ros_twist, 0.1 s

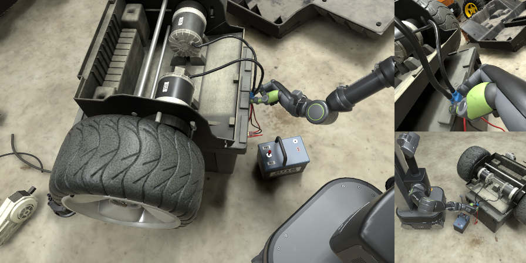R 534 -122 317, 61 70 -37, 69 -70 -17, 8, tips 16 32 114, 21 63 112, 7 51 61, -12 48 55, -26 45 51. Camera 172 295 1119, 42 -23 -88, -63 -77 -10

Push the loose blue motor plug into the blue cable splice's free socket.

twist: {linear: {x: 0.000, y: 0.000, z: 0.000}, angular: {x: 0.00, y: 0.00, z: 0.00}}
gripper: {position: 0.000}
thumb: {thumb_x: 0.000, thumb_y: 0.000, thumb_z: 0.000}
index: {index_x: 0.000, index_y: 0.000, index_z: 0.000}
middle: {middle_x: 0.000, middle_y: 0.000, middle_z: 0.000}
ring: {ring_x: 0.000, ring_y: 0.000, ring_z: 0.000}
little: {little_x: 0.000, little_y: 0.000, little_z: 0.000}
